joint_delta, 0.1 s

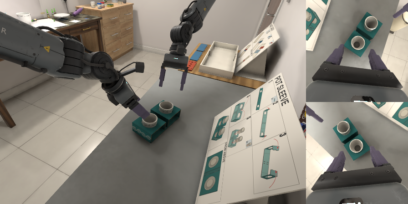R joints 32 51 -111 113 9 -29 -144, 208 -89 141, 25 53 -81, 90 -43 0, 76. L joints 39 50 -117 114 6 -32 -138, 210 100 141, 21 -48 -85, -91 -41 0, 76. Torso joints 647. Base. Camera 523 -430 513, -48 64 -60, 77 63 5

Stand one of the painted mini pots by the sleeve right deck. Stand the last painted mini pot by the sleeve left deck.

R499564488539515527473500 L504568485539516527465500 B500500500
